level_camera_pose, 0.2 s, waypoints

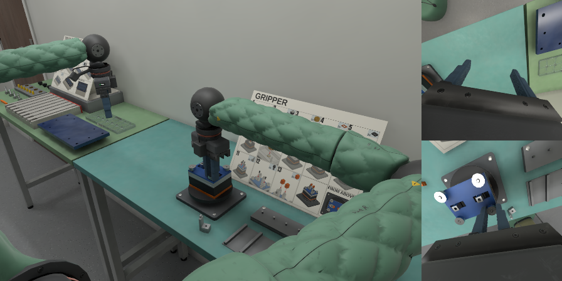R -24 518 795, 0 100 0, 62 0 -78, 19. L -378 423 1088, 0 100 0, -29 0 96, 88. Camera 1487, -2 46 89, 100 5 0
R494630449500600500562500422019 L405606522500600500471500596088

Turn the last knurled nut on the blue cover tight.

R494629449501600500518500402000
